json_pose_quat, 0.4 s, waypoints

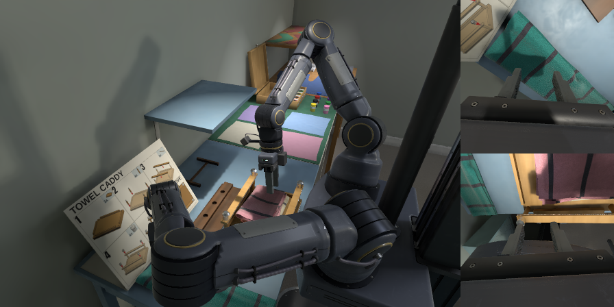R 288 -39 221, -18 20 -96, -3 -98 -20, 43. L 493 233 103, 0 0 -100, -80 -60 0, 51. Base. Camera 125 654 794, 34 -77 -54, -91 -41 0
{"right": {"position": [0.288, -0.039, 0.221], "rotation": [0.100, -0.991, 0.007, 0.091], "gripper": 0.043}, "left": {"position": [0.493, 0.233, 0.103], "rotation": [0.000, -0.893, 0.450, 0.000], "gripper": 0.051}, "base": [0.000, 0.000, 0.000]}

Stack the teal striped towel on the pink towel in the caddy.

{"right": {"position": [0.307, -0.184, 0.225], "rotation": [0.145, -0.988, 0.007, 0.048]}, "left": {"position": [0.440, 0.244, 0.098], "rotation": [-0.001, -0.805, 0.594, 0.000], "gripper": 0.054}}
